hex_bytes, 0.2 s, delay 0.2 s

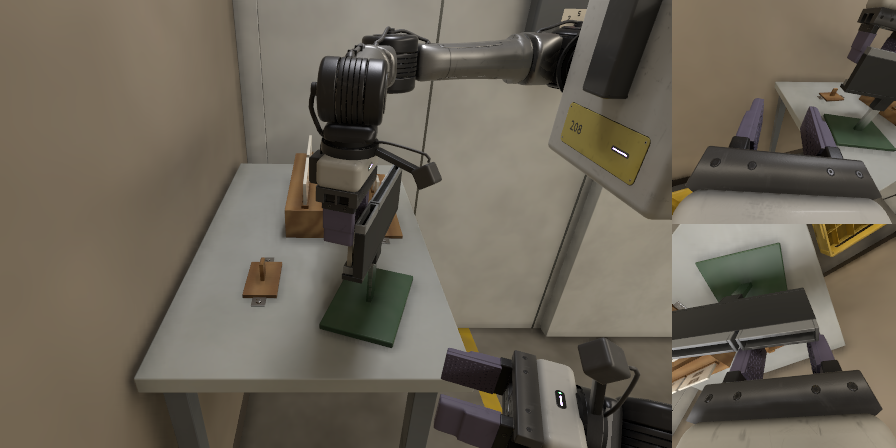R 19 275 477, -1 100 0, -32 0 -95, 51. L 119 331 260, -94 -1 33, 33 0 94, 48. Base. Camera 474, 1 50 87, 100 -2 0

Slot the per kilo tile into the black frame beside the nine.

7FF8008078008008005768008008008008008007E8800800800
